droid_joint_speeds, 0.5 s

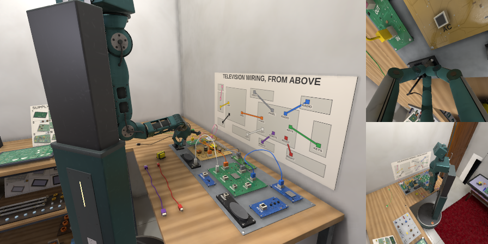R joints 33 -7 100 42 -49 155, 448 -109 837, 35 32 -88, -92 31 -25, 3, tips 0 -11 151, 4 3 149, -12 7 151. Torso joints 750. Base. Camera -535 -575 1294, 87 39 -28, 40 -92 -5

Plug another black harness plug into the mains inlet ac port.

[-0.02, -0.01, 0.04, -0.02, 0.00, 0.03, 1.00, 0.000, -0.036, 0.027, 0.000, 0.000, 0.000, -0.047, 0.029, 0.045, 0.000, 0.000, 0.000, 0.000]
